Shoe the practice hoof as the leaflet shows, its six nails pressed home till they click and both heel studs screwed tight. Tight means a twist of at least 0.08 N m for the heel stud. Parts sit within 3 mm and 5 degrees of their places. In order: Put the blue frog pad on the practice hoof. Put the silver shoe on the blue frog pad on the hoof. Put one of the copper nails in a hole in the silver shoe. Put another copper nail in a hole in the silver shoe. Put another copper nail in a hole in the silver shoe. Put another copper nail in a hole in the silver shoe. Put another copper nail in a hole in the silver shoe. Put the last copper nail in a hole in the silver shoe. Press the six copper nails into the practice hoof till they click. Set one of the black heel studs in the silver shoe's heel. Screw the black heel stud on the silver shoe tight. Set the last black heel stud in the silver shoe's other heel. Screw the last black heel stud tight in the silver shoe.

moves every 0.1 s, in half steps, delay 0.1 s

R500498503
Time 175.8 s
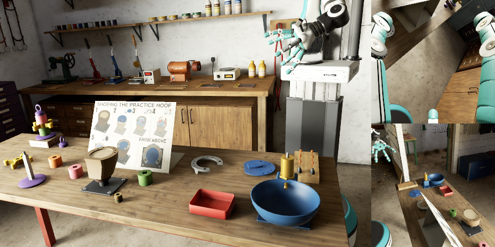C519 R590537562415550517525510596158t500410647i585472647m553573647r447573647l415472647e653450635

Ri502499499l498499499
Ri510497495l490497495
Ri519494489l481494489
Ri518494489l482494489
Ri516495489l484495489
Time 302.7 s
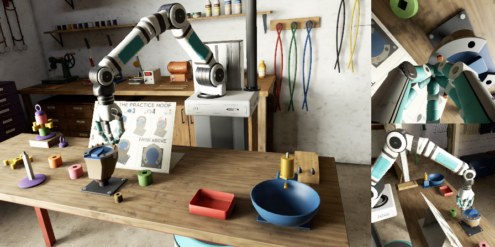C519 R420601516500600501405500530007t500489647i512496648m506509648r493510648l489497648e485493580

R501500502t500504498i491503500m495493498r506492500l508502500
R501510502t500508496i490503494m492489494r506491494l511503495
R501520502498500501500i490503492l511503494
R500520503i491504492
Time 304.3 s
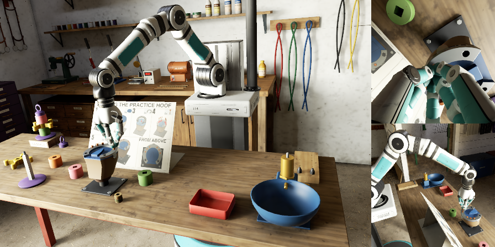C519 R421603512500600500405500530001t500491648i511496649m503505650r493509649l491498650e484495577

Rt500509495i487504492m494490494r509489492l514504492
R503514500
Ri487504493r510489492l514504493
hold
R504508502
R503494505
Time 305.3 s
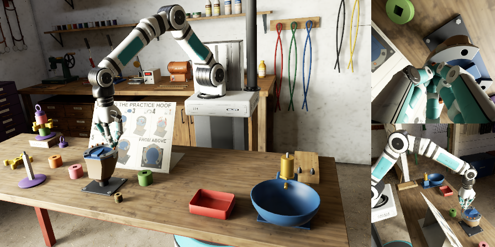C519 R420601514500600500405500530001t500492648i511497649m502505650r492509649l491498651e485494579

R492516530i483505489m491486491r512485489l518505489
R498520514t500512493i482505489m490484490r513484488l519505489
R499518506t500513492i480506487m489484489r513483487l520506487
R501516504t500510495i485505492m492488493r510488492l515504492
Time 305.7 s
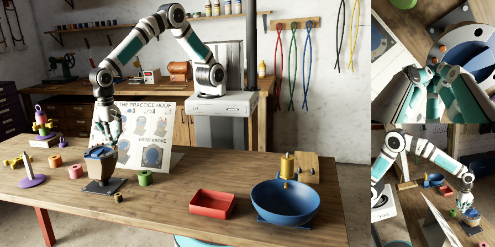C519 R418603520500600499405500530000t500492648i510497649m502504650r492509649l491498650e484492582

Rt500506497i491503495m495494496r506492495l509503495
Ri492503495
Rt500506496m494494495l509504495
R501510504t500508495i487505492m492491494r508489492l513505493
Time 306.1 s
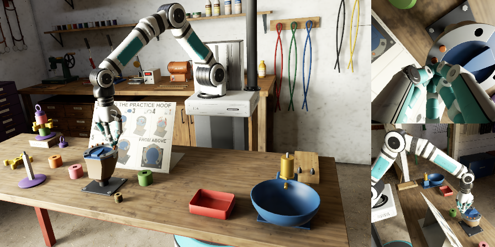C519 R418603520499600499405499530001t500491648i511496649m503504650r492509649l490497650e484493581

R497494507t500509495
R485480510
R463480517m493490494r509489493l514505493
R447490523t500510495i485505492m492489493r510488492l515505492
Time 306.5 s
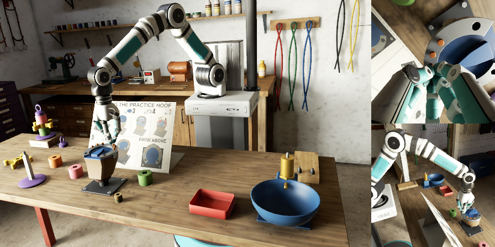C519 R415601522500600500405500530001t500491648i511497649m502504650r492509649l491497650e484492582

R450506523t500511495i484505491m492488493r511487491l517505491
R464518516t500512494i482505490m491487492r512485490l518505490
R483520507t500512493i481506489m490485491r513484489l519506489
R497518502t500506496i490503495m496494496r507492494l510503495
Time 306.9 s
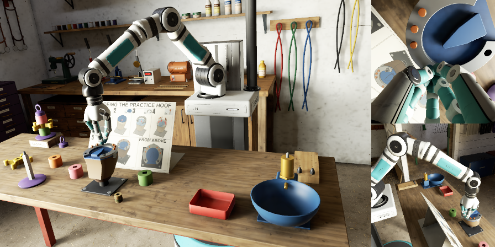C519 R406603525500600500405500530000t500492648i510496649m502503649r492509649l491497651e479496582

R501518504i491504495r506492494
Ri491504495m497495497l510504495
Rt500510495i487505493m495493496r508489493l514506493
Rr509489493
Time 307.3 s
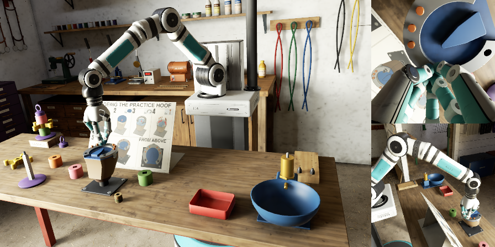C519 R405603525499600499405499530000t500490648i511496650m501501648r492508649l490496651e478496582

R501508502
R497494500i486505492
R489482498i485505492r509489492l515505492
R478490493t500510495
R475506493t500510495m494492495r510488492l516505492
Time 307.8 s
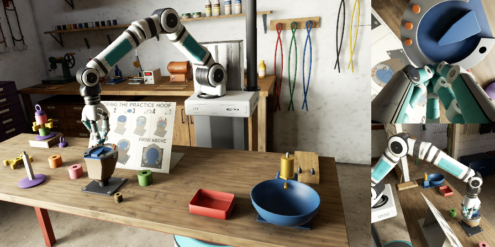C519 R404601525500600500405500530000t500491648i511497650m501502649r492509649l490497651e478496582

R485518496t500511494i483505491m493490494r510487491l517505491
R496522501t500512494i482505490m492489493r511486490l518506490
R501520502t500513493i481506489m492489493r512485489l520506489
Rt500514492i480507488m492488492r513484488l521507487
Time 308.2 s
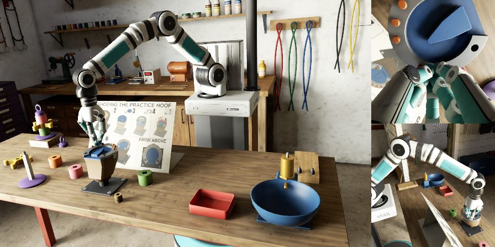C519 R401603524499600500405499530000t500490649i510496650m500501648r492509649l490497651e475499580

Rt500508496i490504495m498497498r507492495l511504494
Rt500507496m498498499r506492495
R500514500t500507496l511504495
R496498498
R493486493t500507496m499499499
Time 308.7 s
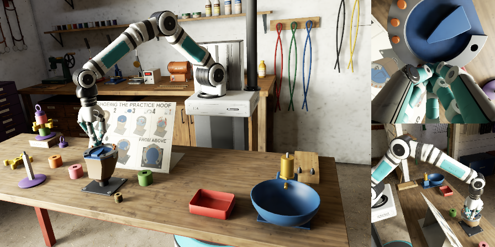C519 R401603524499600500405500530000t500489649i511496650m500501648r492509649l489496652e475499580

R484492484t500506496i490503494r506491494l511504494
R480506482r505491494
R487518489
R496522498i490503495l510503495
